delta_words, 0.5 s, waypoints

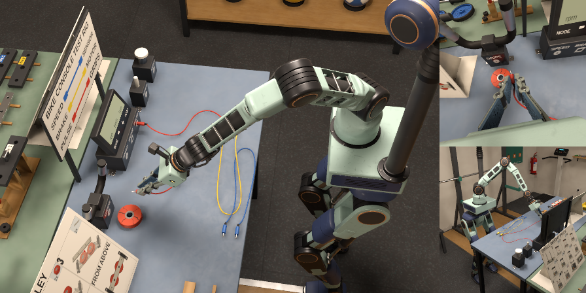R -289 1423 879, -66 75 2, 1 -1 100, 11. Base. Camera 1523, -3 81 58, 100 4 0

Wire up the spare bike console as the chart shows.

R left 34 up 1 near 10 tipaway 1 cw 8 tipleft 1 close 11 B500500500
